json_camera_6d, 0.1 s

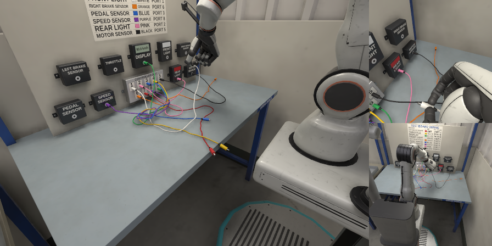R 30 -272 864, -49 67 56, 58 -23 78, 0, tips 25 52 154, 26 78 156, 9 64 89, -14 61 79, -31 59 72. Base. Camera 422, -2 -86 -52
{"arm": {"position": [0.030, -0.272, 0.864], "rotation": [-0.654, -0.705, 0.275, 0.580, -0.234, 0.781], "gripper": 0.000, "thumb": [0.025, 0.052, 0.154], "index": [0.026, 0.078, 0.156], "middle": [0.009, 0.064, 0.089], "ring": [-0.014, 0.061, 0.079], "little": [-0.031, 0.059, 0.072]}, "base": [0.000, 0.000, 0.000]}

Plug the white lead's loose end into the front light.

{"arm": {"position": [0.020, -0.305, 0.911], "rotation": [-0.621, -0.721, 0.308, 0.624, -0.216, 0.751], "gripper": 0.000, "thumb": [0.029, 0.071, 0.144], "index": [0.030, 0.061, 0.146], "middle": [0.009, 0.063, 0.090], "ring": [-0.015, 0.061, 0.080], "little": [-0.030, 0.059, 0.072]}, "base": [0.000, 0.000, 0.000]}
